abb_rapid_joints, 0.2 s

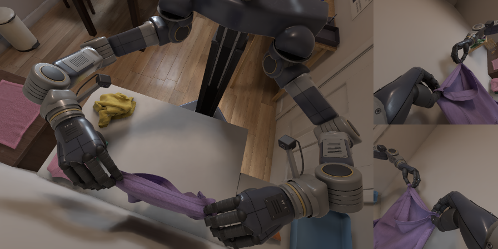R joints 37 88 -54 62 120 -55 -42, 655 -100 1230, 36 60 -72, 38 61 70, 0, tips 15 42 123, 21 57 125, 4 57 125, -13 52 122, -27 54 109. L joints 43 89 -58 71 117 -48 -35, 644 115 1230, 42 -55 -72, -43 57 -69, 0, tips 15 -42 121, 21 -57 124, 4 -58 124, -13 -55 122, -28 -56 109. Torso joints 547. Base. Camera 657 34 1615, -41 -9 -91, -37 92 7
T_ROB_R: MoveAbsJ [36.8,87.8,-53.7,62.3,119.8,-54.5,-42.5], vmax, fine, tool0;
T_ROB_R: g_MoveTo 0.4;
T_ROB_R: Set_thumb [14.7,41.9,122.7];
T_ROB_R: Set_index [20.9,57.5,124.9];
T_ROB_R: Set_middle [3.7,57.2,125.0];
T_ROB_R: Set_ring [-12.8,52.1,121.7];
T_ROB_R: Set_little [-27.3,54.1,109.4];
T_ROB_L: MoveAbsJ [43.1,88.7,-57.8,71.1,117.3,-47.6,-34.6], vmax, fine, tool0;
T_ROB_L: g_MoveTo 0.0;
T_ROB_L: Set_thumb [15.4,-42.5,121.4];
T_ROB_L: Set_index [21.2,-56.6,124.3];
T_ROB_L: Set_middle [4.5,-58.1,124.5];
T_ROB_L: Set_ring [-13.0,-54.7,121.9];
T_ROB_L: Set_little [-27.9,-56.3,109.3];
Set_torso [547.0];
Set_base [0.0,0.0,0.0];

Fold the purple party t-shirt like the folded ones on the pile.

T_ROB_R: MoveAbsJ [38.1,86.2,-56.3,64.4,119.5,-55.1,-43.6], vmax, fine, tool0;
T_ROB_R: Set_thumb [16.6,47.9,120.7];
T_ROB_R: Set_index [20.4,52.2,123.1];
T_ROB_R: Set_middle [3.9,54.8,124.0];
T_ROB_R: Set_ring [-12.7,52.4,121.7];
T_ROB_R: Set_little [-27.4,54.5,109.4];
T_ROB_L: MoveAbsJ [44.3,86.3,-59.6,73.3,116.4,-48.4,-35.7], vmax, fine, tool0;
T_ROB_L: Set_thumb [15.7,-44.5,120.6];
T_ROB_L: Set_index [21.0,-54.0,123.3];
T_ROB_L: Set_middle [3.7,-57.7,124.2];
T_ROB_L: Set_ring [-13.0,-54.6,121.8];
T_ROB_L: Set_little [-27.9,-56.7,109.3];
Set_base [0.1,0.0,0.0];
